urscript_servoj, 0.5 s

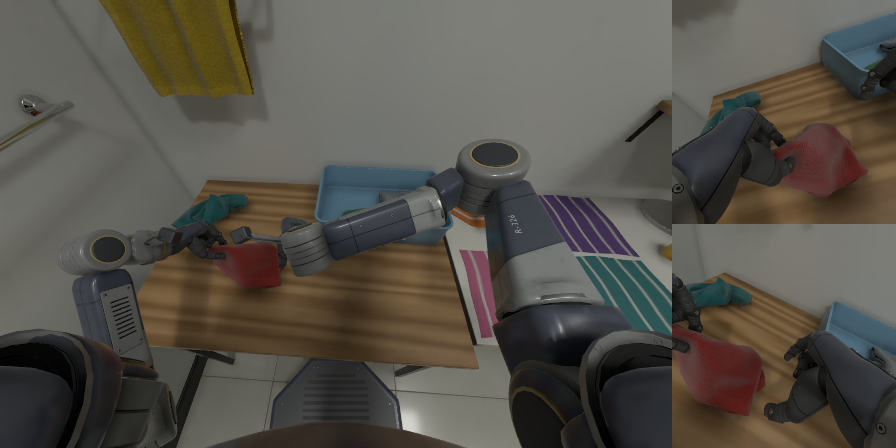R joints 1 89 -103 105 42 -74 121, 404 132 133, 1 34 -94, 100 2 2, 47, tips 14 5 124, 15 89 126, 7 43 74, -10 40 66, -22 39 59. L joints 87 26 -56 117 54 -94 4, 404 291 120, 0 -39 -92, -100 -2 1, 1, tips 15 -35 123, 16 -58 125, 6 -45 63, -10 -43 56, -22 -42 51. Torso joints 501. Base. Head 0 52. Camera 108 1 615, 61 0 -79, 0 -100 0
servoj([0.0190, 1.5599, -1.7917, 1.8338, 0.7416, -1.2901, 2.1101]) # right
rq_move(131) # right
set_thumb([0.014, 0.005, 0.124]) # right
set_index([0.015, 0.089, 0.126]) # right
set_middle([0.007, 0.043, 0.074]) # right
set_ring([-0.010, 0.040, 0.066]) # right
set_little([-0.022, 0.039, 0.059]) # right
servoj([1.5128, 0.4468, -0.9771, 2.0440, 0.9400, -1.6425, 0.0655]) # left
rq_move(251) # left
set_thumb([0.015, -0.035, 0.123]) # left
set_index([0.016, -0.058, 0.125]) # left
set_middle([0.006, -0.045, 0.063]) # left
set_ring([-0.010, -0.043, 0.056]) # left
set_little([-0.022, -0.042, 0.051]) # left
set_torso([0.501])
set_base([0.000, 0.000, 0.0000])
set_head([0.0003, 0.9083])

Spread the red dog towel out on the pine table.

servoj([0.0188, 1.5585, -1.7931, 1.8333, 0.7400, -1.2895, 2.1109]) # right
set_thumb([0.014, 0.004, 0.124]) # right
set_little([-0.021, 0.039, 0.059]) # right
servoj([1.4013, 0.5796, -0.9929, 1.8827, 0.9108, -1.5702, 0.0684]) # left
rq_move(255) # left
set_thumb([0.016, -0.045, 0.120]) # left
set_index([0.018, -0.048, 0.121]) # left
set_ring([-0.010, -0.044, 0.055]) # left
set_little([-0.021, -0.041, 0.052]) # left
set_base([0.000, 0.000, -0.0005])
